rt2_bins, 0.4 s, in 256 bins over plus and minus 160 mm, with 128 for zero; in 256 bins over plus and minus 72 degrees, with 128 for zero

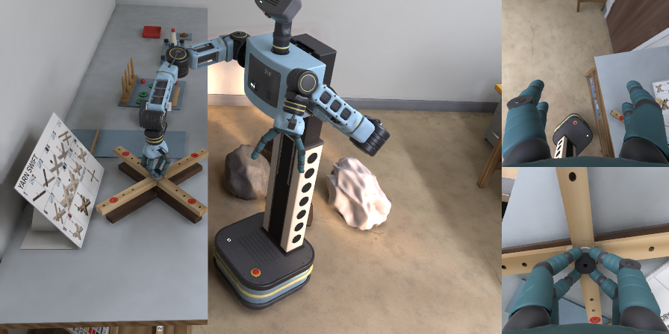R 549 -23 109, 0 0 -100, 99 12 0, 8, tips 19 -12 131, 19 13 131, -19 13 131, -19 -13 131. L 402 471 436, 42 24 -88, 73 -67 16, 112, tips 19 66 131, 19 -66 131, -19 -66 131, -19 66 131. Base. Camera 1076 1238 1196, -48 -63 -61, -83 56 7

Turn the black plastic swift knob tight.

0 128 128 128 128 128 128 255 128 131 128 128 131 128 128 125 129 128 127 128 128 128 128 128 128 128 0 128 128 128 128 128 128 128 128 128 128 128 128 128 128 128
